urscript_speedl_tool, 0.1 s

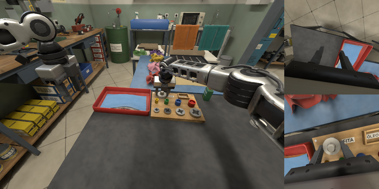R 120 409 510, 2 97 23, 99 0 -10, 53. L -253 245 312, 1 100 0, 10 0 99, 50. Base. Head 0 39. Camera 438, 0 63 78, 100 0 0

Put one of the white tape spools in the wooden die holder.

speedl(in_tool([0.002, 0.009, 0.001, 0.01, 0.02, 0.00]), a=5) # right
rq_move(102) # right
speedl(in_tool([0.000, 0.000, 0.000, 0.00, 0.00, 0.00]), a=5) # left
rq_move(138) # left
set_base([0.000, 0.000, 0.00])
set_head([0.00, 0.00])
